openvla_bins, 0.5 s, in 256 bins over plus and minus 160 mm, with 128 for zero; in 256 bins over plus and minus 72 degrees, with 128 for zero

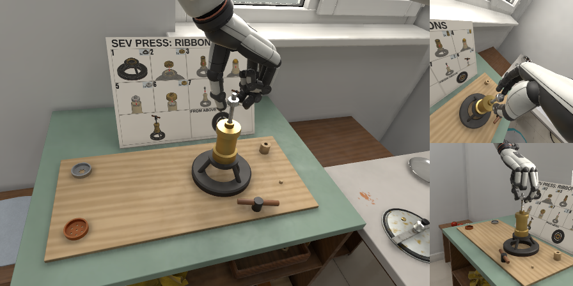R 40 -93 594, -9 76 64, 87 -25 42, 35, tips 21 38 177, 33 95 178, 9 95 178, -14 58 92, -31 57 81. Camera 559, 10 -75 -65

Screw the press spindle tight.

128 128 129 136 68 77 66 128 128 128 128 128 128 128 128 128 128 128 129 128 127 130
